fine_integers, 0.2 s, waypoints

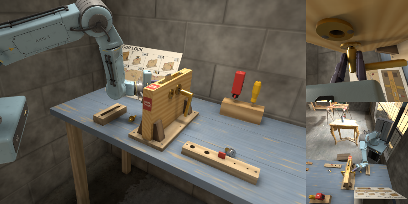R 728 82 158, 97 -24 -1, -1 -2 -100, 23. Base. Camera 353 -684 486, 36 83 -42, 92 -38 5
72822,8229,15803,-11089,13805,-13999,2313,0,0,0

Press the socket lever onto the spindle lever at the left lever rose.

72950,8067,15655,-10974,13909,-13995,0,4,2,-1
